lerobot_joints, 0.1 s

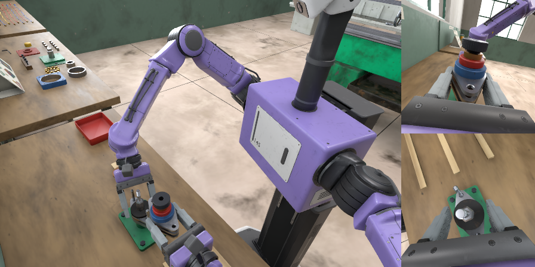R joints 135 9 24 94 30 -47 97, 524 -31 91, -2 57 -82, 100 4 0, 70. L joints 106 70 58 119 38 -36 64, 489 93 198, 28 -96 0, -96 -28 0, 58. Torso joints 745. Base. Camera 566 435 718, -33 -71 -62, -92 39 4
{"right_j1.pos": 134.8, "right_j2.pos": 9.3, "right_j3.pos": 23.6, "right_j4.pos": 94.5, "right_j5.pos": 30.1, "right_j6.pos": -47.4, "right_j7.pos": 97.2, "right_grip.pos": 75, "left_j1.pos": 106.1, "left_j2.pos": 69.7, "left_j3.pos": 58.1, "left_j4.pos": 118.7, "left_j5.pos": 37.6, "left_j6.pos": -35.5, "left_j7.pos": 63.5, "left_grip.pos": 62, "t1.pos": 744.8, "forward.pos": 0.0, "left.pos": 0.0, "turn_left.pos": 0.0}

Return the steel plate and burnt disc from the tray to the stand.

{"right_j1.pos": 135.3, "right_j2.pos": 9.4, "right_j3.pos": 23.6, "right_j4.pos": 94.7, "right_j5.pos": 30.2, "right_j6.pos": -47.7, "right_j7.pos": 97.6, "right_grip.pos": 75, "left_j1.pos": 106.0, "left_j2.pos": 69.9, "left_j3.pos": 58.4, "left_j4.pos": 119.0, "left_j5.pos": 37.8, "left_j6.pos": -35.5, "left_j7.pos": 63.3, "left_grip.pos": 51, "t1.pos": 745.1, "forward.pos": 0.1, "left.pos": 0.0, "turn_left.pos": 0.0}
